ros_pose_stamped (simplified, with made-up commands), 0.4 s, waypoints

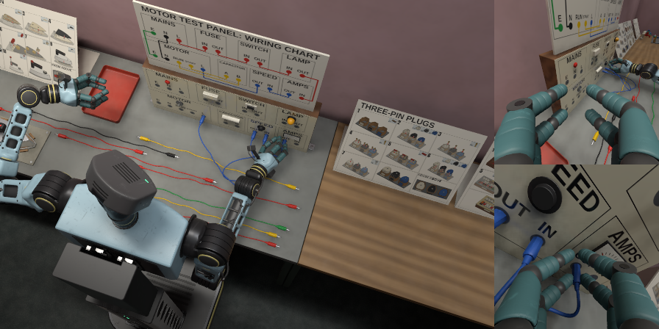R 550 -293 62, 95 -23 -19, -2 -68 73, 3, tips 18 -10 131, 19 10 131, -19 11 131, -19 -11 131. L 445 288 271, 55 -78 -29, -82 -57 0, 22, tips 19 19 131, 19 -19 131, -19 -20 131, -19 19 131. Base. Camera -225 -390 1682, 38 10 -92, 32 -95 2
right_pose: {position: {x: 0.5503, y: -0.2926, z: 0.0623}, orientation: {x: 0.738, y: 0.230, z: 0.544, w: 0.327}}
right_gripper: {position: 0.0032}
right_thumb: {thumb_x: 0.0185, thumb_y: -0.0098, thumb_z: 0.1312}
right_index: {index_x: 0.0186, index_y: 0.0097, index_z: 0.1311}
right_middle: {middle_x: -0.0186, middle_y: 0.0109, middle_z: 0.1312}
right_ring: {ring_x: -0.0186, ring_y: -0.0112, ring_z: 0.1312}
left_pose: {position: {x: 0.4454, y: 0.2878, z: 0.2710}, orientation: {x: 0.711, y: -0.370, z: 0.531, w: 0.274}}
left_gripper: {position: 0.0220}
left_thumb: {thumb_x: 0.0186, thumb_y: 0.0191, thumb_z: 0.1310}
left_index: {index_x: 0.0186, index_y: -0.0191, index_z: 0.1313}
left_middle: {middle_x: -0.0186, middle_y: -0.0196, middle_z: 0.1312}
left_ring: {ring_x: -0.0186, ring_y: 0.0194, ring_z: 0.1312}
base: {forward: 0.0000, left: 0.0000, turn_left: 0.000}

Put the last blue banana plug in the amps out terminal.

right_gripper: {position: 0.0382}
right_thumb: {thumb_x: 0.0185, thumb_y: -0.0314, thumb_z: 0.1297}
right_index: {index_x: 0.0186, index_y: 0.0258, index_z: 0.1311}
right_middle: {middle_x: -0.0186, middle_y: 0.0015, middle_z: 0.1217}
right_ring: {ring_x: -0.0186, ring_y: 0.0007, ring_z: 0.1203}
left_pose: {position: {x: 0.4499, y: 0.2872, z: 0.2690}, orientation: {x: 0.713, y: -0.369, z: 0.531, w: 0.271}}
left_gripper: {position: 0.0223}
left_thumb: {thumb_x: 0.0186, thumb_y: 0.0193, thumb_z: 0.1313}
left_index: {index_x: 0.0186, index_y: -0.0194, index_z: 0.1314}
left_middle: {middle_x: -0.0186, middle_y: -0.0197, middle_z: 0.1314}
left_ring: {ring_x: -0.0186, ring_y: 0.0197, ring_z: 0.1313}
base: {forward: 0.0001, left: 0.0001, turn_left: 0.000}
